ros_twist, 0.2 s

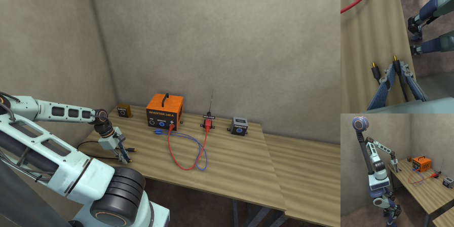R 285 228 24, 6 -26 -96, -98 -20 0, 20. Base. Camera -96 -191 700, 74 31 -60, 38 -93 -1

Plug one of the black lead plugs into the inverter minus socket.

twist: {linear: {x: 0.021, y: 0.001, z: 0.080}, angular: {x: 0.00, y: 0.00, z: 0.00}}
gripper: {position: 0.000}
cmd_vel: {linear: {x: 0.000, y: 0.000}, angular: {z: 0.00}}
